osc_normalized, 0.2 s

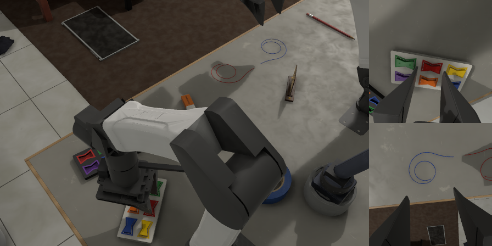R 401 -295 112, -8 0 -100, 2 100 0, 75. L 245 293 39, -1 0 -100, -56 83 0, 42. Camera -67 511 771, 44 -44 -78, -71 -71 0

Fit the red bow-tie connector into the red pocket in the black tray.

[0.000, 0.000, 0.000, 0.000, 0.000, 0.000, -1.00, 0.005, 0.009, -0.035, 0.009, -0.016, 0.008, -0.12]
